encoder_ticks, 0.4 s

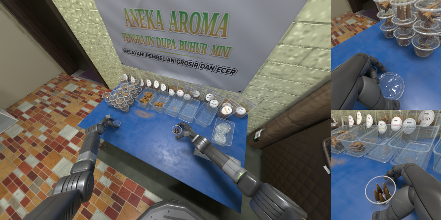R joints 58 14 -61 59 -163 13 -101, 649 20 312, 8 69 -72, 99 -12 0, 74, tips 15 2 125, 24 92 125, 6 91 125, -10 40 66, -22 39 60. L joints 51 23 13 45 25 -30 26, 672 502 304, 32 -28 -90, -66 -75 0, 47, tips 17 -5 125, 15 -90 126, 6 -43 75, -10 -40 66, -21 -39 60. Torso joints 21. Camera 323 14 1027, 57 13 -81, 13 -99 -7
2710,2202,1356,2716,196,2200,896,74,15,2,125,24,92,125,6,91,125,-10,40,66,-22,39,60,2624,2310,2193,2562,2333,1705,2341,47,17,-5,125,15,-90,126,6,-43,75,-10,-40,66,-21,-39,60,21

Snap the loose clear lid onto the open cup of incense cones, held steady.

2713,2201,1355,2714,197,2201,896,53,15,13,125,24,79,125,6,79,125,-10,41,66,-21,39,60,2620,2309,2194,2570,2328,1702,2345,40,15,-10,124,15,-84,125,6,-43,74,-10,-40,66,-21,-39,59,21
